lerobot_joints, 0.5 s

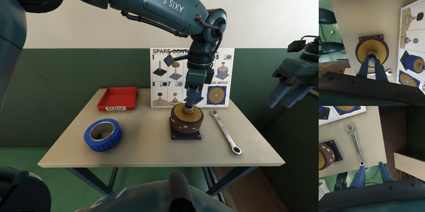R joints 138 59 -118 104 -64 99 33, 407 -305 189, 0 0 -100, 14 -99 0, 40. L joints 138 -5 -126 80 -32 73 137, 426 -54 156, -1 0 -100, 98 -20 -1, 18. Torso joints 245. Base. Head 8 40. Camera 113 12 383, 76 11 -64, 14 -99 0
{"right_j1.pos": 137.9, "right_j2.pos": 59.1, "right_j3.pos": -117.7, "right_j4.pos": 104.5, "right_j5.pos": -64.3, "right_j6.pos": 98.7, "right_j7.pos": 33.4, "right_grip.pos": 36, "left_j1.pos": 137.6, "left_j2.pos": -4.6, "left_j3.pos": -125.8, "left_j4.pos": 79.6, "left_j5.pos": -31.9, "left_j6.pos": 72.7, "left_j7.pos": 136.5, "left_grip.pos": 17, "t1.pos": 245.0, "forward.pos": 0.0, "left.pos": 0.0, "turn_left.pos": 0.0, "pan.pos": 8.1, "tilt.pos": 40.0}

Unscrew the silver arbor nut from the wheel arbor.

{"right_j1.pos": 137.9, "right_j2.pos": 59.1, "right_j3.pos": -117.7, "right_j4.pos": 104.5, "right_j5.pos": -64.3, "right_j6.pos": 98.7, "right_j7.pos": 33.5, "right_grip.pos": 36, "left_j1.pos": 139.0, "left_j2.pos": -5.5, "left_j3.pos": -127.7, "left_j4.pos": 79.7, "left_j5.pos": -29.9, "left_j6.pos": 71.9, "left_j7.pos": 145.0, "left_grip.pos": 11, "t1.pos": 245.1, "forward.pos": 0.0, "left.pos": 0.0, "turn_left.pos": 0.0, "pan.pos": 8.1, "tilt.pos": 40.0}
